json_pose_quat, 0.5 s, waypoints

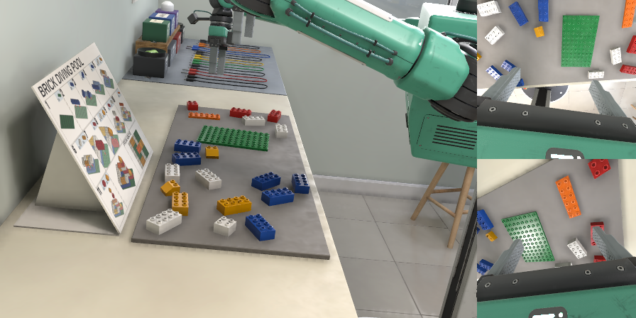R 675 -265 161, -6 23 -97, 7 -97 -23, 110. L 554 -41 308, 0 0 -100, 0 -100 0, 110. Base. Camera 239 1287 523, 20 -91 -37, -96 -25 10
{"right": {"position": [0.675, -0.265, 0.161], "rotation": [0.115, -0.992, -0.037, 0.024], "gripper": 0.110}, "left": {"position": [0.554, -0.041, 0.308], "rotation": [0.001, -1.000, 0.000, 0.001], "gripper": 0.110}, "base": [0.000, 0.000, 0.000]}

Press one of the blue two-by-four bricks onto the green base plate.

{"right": {"position": [0.705, -0.171, 0.191], "rotation": [0.000, -0.997, -0.075, 0.000]}, "left": {"rotation": [0.000, -1.000, 0.000, 0.000]}}
